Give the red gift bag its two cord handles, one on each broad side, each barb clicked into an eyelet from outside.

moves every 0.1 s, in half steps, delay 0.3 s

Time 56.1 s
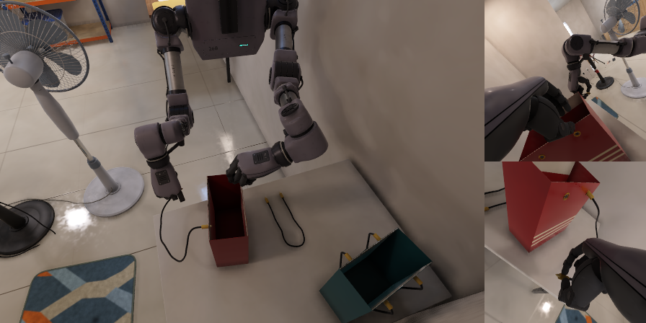C552 R445680364497599516529516406000t514535608i521554610m505544563r488542556l472540551e440671445 L498651358466594496594534509020t515470624i522436625m505436625r489460566l473463559e534623438

R503464465501536504500
R502474473503532506500
R501482483504528507500
R500486489504524507500
R500490492504518507500
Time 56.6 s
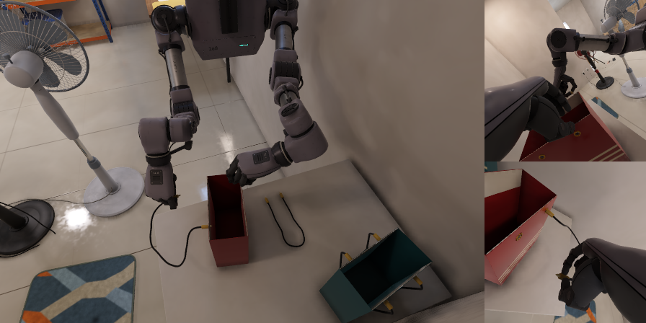C552 R447668352501599514494514401000t514535608i521554610m505544563r488543556l472540551e448659436 L498651358466594496594534509020t515470624i522436625m505436625r489460566l473463559e534623438

R500492494503512506500
hold
hold
hold
hold
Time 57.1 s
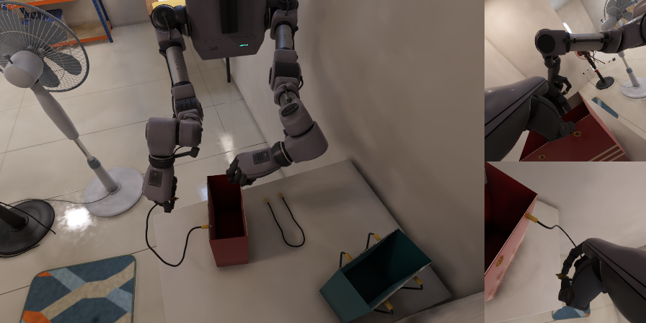C552 R447665349498599517476516404000t514535608i521554610m505544563r488543556l472541551e451654433 L498651358466594496594534509020t515470624i522436625m505436625r489460566l473463559e534623438

hold
R518502502500492500500 L500510500501500501500
R539502504501484499500 L500522500
R552500506501482499500 L503526500
R552498506500484500500 L503528500
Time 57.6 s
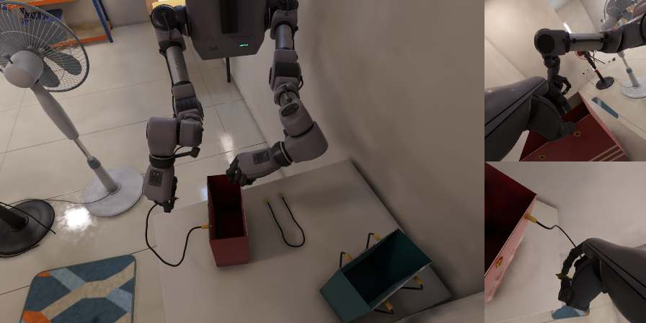C552 R448665349498599517478516404000t514535608i521554610m505544563r488543556l472541551e452654434 L497651358466594497594534509020t515470624i522436625m505436625r489460566l473463559e534623438

R545500504500490500500 L500524500
R537500504 L500520500
R524500502 L499512499
R513500502 L499506499
R504500502t504513494i499486490 L500502500
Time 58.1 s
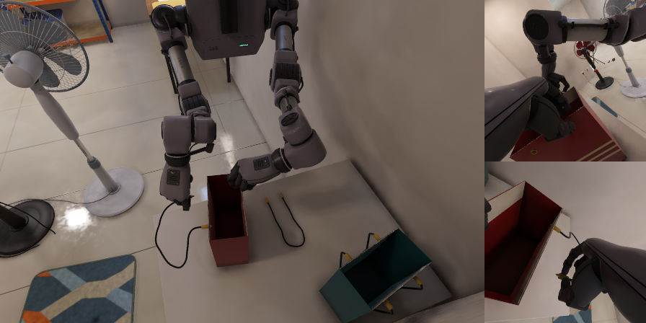C552 R460665351496598517490517402000t514535608i521554610m505544563r488543556l472541551e459653436 L498658358466594497593534509020t515470624i522436625m505436625r489460566l473463559e534624438

hold
hold
hold
R511500500501496501500 Lt500497500i500503500m500502500
R521498502500492503500 Lt500496500i500504500m500504500
